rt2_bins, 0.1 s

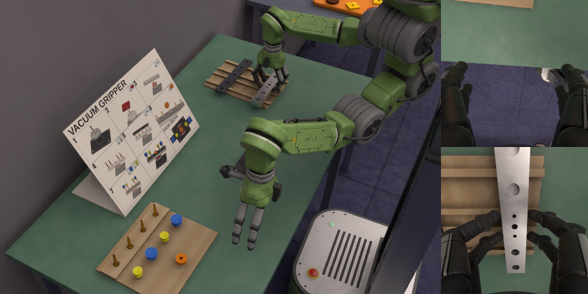R 480 -153 37, 0 0 -100, -100 7 0, 38, tips 18 -28 145, 18 26 145, -18 26 145, -18 -26 145. L 263 525 201, 0 0 -100, 0 -100 0, 126, tips 18 74 147, 18 -74 147, -18 -74 147, -18 74 147. Base. Camera 47 1190 1130, 30 -64 -71, -91 -42 0

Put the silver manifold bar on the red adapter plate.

0 128 128 128 128 128 128 153 128 128 128 128 128 128 128 128 128 128 128 128 128 128 128 128 128 128 0 128 128 128 128 128 128 128 128 128 128 128 128 128 128 128
